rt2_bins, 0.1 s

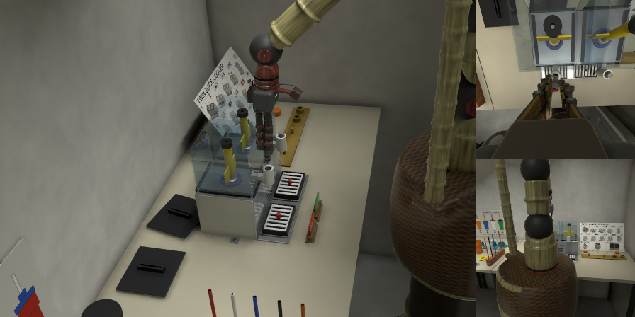R 389 382 303, 5 5 -100, 63 -77 0, 15. Base. Camera -666 1104 1164, 70 -42 -58, -57 -82 -10

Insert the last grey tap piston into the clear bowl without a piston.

0 128 128 123 128 128 128 236 128 128 128
